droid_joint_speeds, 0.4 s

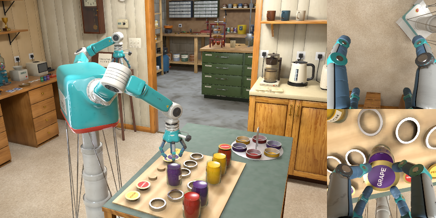R joints 43 122 -76 121 103 -52 -149, 241 -559 994, 0 0 -100, -92 39 0, 50, tips 0 -32 122, 33 0 122, 0 32 122, -33 0 123. L joints 47 92 -16 111 -73 114 -52, 345 439 1205, 0 0 -100, 0 -100 0, 126, tips 0 73 123, 73 0 123, 0 -73 123, -73 0 123. Torso joints 523. Base. Camera -334 -1674 1645, 41 85 -33, 90 -44 -3

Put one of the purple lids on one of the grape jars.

[-0.11, -0.19, -0.08, -0.08, -0.20, 0.17, 0.12, 0.72, 0.000, 0.000, 0.000, 0.000, 0.000, 0.000, 0.000, 0.000, 0.000, 0.000, 0.000, 0.000, 0.00, 0.00, 0.00, 0.00, 0.00, 0.00, 0.00, 0.00, 0.000, 0.000, 0.000, 0.000, 0.000, 0.000, 0.000, 0.000, 0.000, 0.000, 0.000, 0.000, 0.000, 0.000, 0.000, 0.000]
